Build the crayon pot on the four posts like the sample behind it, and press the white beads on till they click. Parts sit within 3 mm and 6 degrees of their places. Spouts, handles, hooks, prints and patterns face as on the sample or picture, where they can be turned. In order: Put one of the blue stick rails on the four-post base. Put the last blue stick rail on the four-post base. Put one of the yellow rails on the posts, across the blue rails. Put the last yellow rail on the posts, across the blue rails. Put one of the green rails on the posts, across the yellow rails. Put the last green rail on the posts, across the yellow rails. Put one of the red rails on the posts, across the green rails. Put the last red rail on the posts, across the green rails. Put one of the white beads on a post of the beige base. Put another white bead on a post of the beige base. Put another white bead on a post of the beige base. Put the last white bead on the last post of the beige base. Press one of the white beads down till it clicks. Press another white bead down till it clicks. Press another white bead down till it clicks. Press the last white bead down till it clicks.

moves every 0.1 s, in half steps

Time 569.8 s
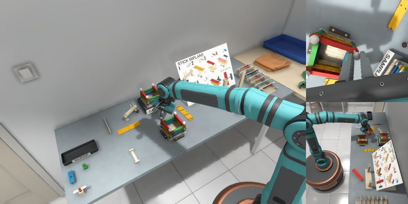C543 R495701432482598512411479540015

hold
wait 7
R500500500
R500502500
R500506500
R500510500
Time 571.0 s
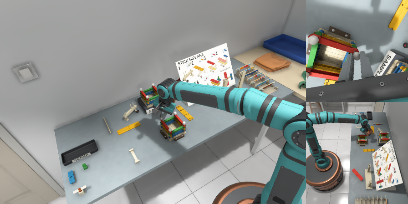C543 R495702432482598512411479540015

R502512501
R503512499
R503512499
R501510498
hold
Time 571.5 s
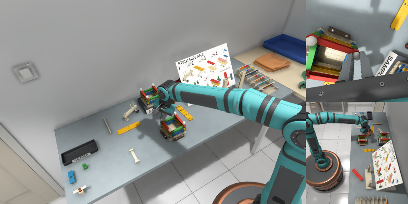C543 R495704433482598512411479540015

hold
R501500498
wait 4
R501500498
hold
hold
R501500498500500500517
hold
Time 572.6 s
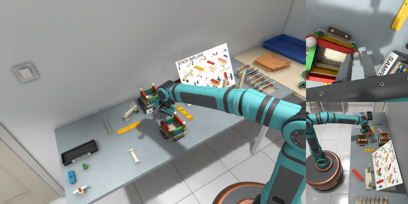C543 R495705433482598512411479540031

hold
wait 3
R503486499499500497500
R503476499498500495500
R503470499491500486500
R501474498485500476500
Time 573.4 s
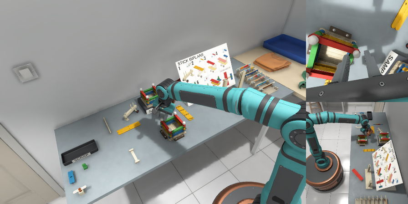C543 R495702432486598510410483540032

R500482500481500472500
R500488500481500472500
hold
R504494497492500489500
hold
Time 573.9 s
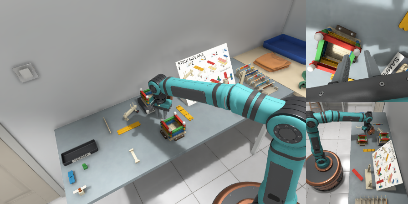C543 R495701433500600501409499541032

R502496496498500499468
R501498498
R501498498500500500500
hold
hold
R501504498
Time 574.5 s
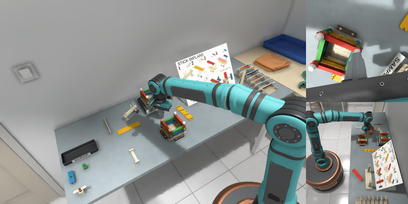C543 R495701433500600500409500541000

R501512498
R501522498
R501528498
R501530498
R500532500
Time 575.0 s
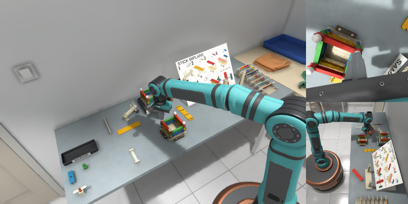C543 R495704432500600500409500541000

R500538500
R500544500
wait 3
R501532498
R503518499
R502498501
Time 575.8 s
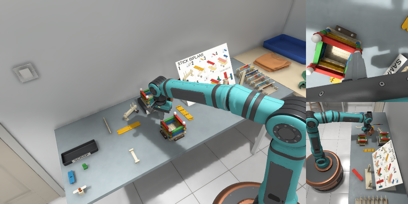C543 R495704432500600501409499541000

R509478505
R530468516
R558462528
R587468541
R602484552
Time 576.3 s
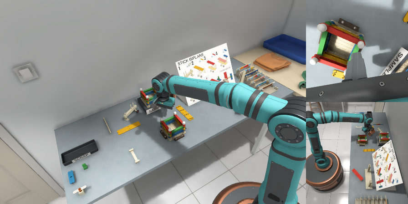C543 R501699436500600500409500541000

R595500548
R574510539
R547522523
R526532511
R510538503
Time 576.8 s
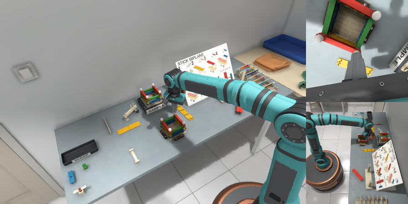C543 R515702443500600500409500541000

R504538500
R501536498
R501544498
R501544498
hold
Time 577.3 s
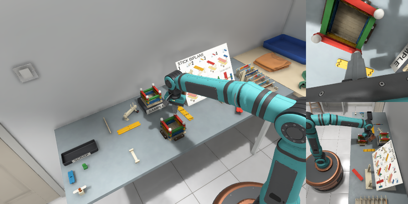C543 R515704443499600501409499541000

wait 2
R501532498
R501518498
R502496496
R505476491
R519468469
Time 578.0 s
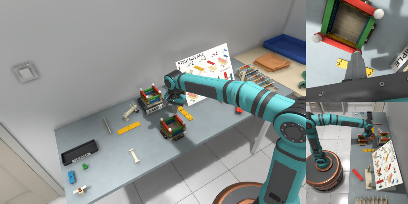C543 R515703443500600500409500541000

R534462441
R549470413
R556484398
R550498406
R540510424
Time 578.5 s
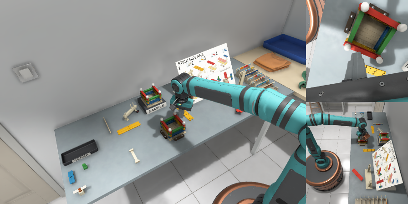C543 R524699428500600501409500541000

R525522452
R513534475
R506538489
R502538496
R502536496
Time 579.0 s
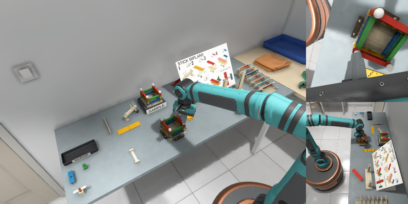C543 R526704423500600501409499541000

R501542498
R501544498
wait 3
R501532498
R501518498
R499496497
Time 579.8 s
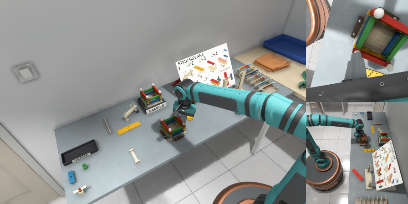C543 R526704423500600501409499541000

R494476494
R473468483
R447462467
R419470452
R403484444
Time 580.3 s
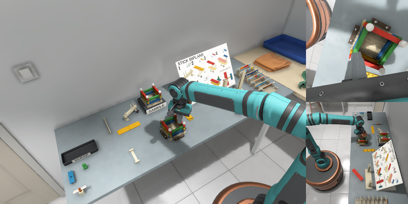C543 R518699419500600500409500541000

R410500448
R428512457
R456524472
R478532486
R492538494
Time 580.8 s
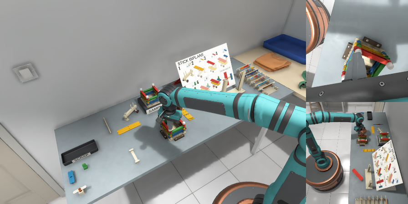C543 R506703413500600500409500541000

R498538499
R501536498
R500542500
R500544500
hold
hold
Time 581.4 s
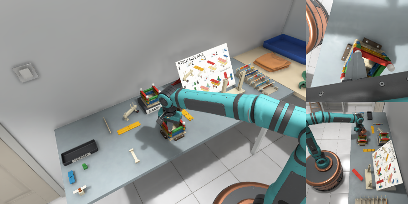C543 R506704413499600501409499541000

hold
R500534500
R500520500
R500492500
R503460499501500498540
R515426497506500497540
R534396495514500494540
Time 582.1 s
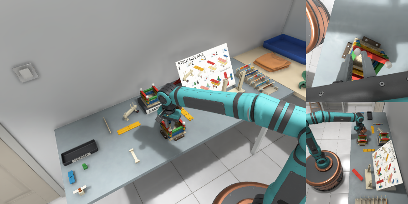C543 R506699413501600501409500541031

R558392492523500490540
R576402493533500486530
R590418493539500482500
R595424491542500481500
R592432492541500483500
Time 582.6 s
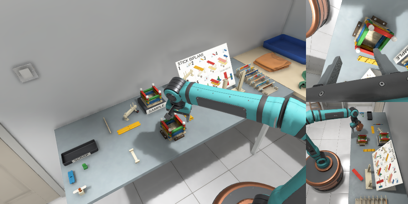C543 R521681411510597523409500541070

R583438492536500483500
R566450494530500486500
R548464496521500491500
R529478497
hold
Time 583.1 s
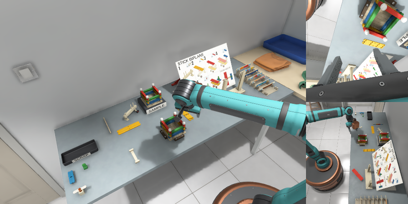C543 R532674411517591538409500541070

hold
R503496499501500498500
hold
hold
hold
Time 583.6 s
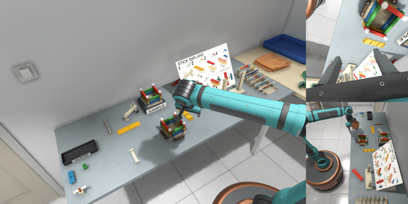C543 R532673411518591539409500541070

hold
hold
hold
hold
hold
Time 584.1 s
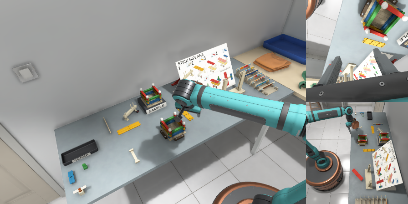C543 R532673411518591539409500541070

hold
hold
hold
hold
hold
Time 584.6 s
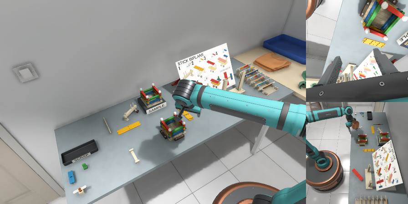C543 R532673411518591539409500541070

done
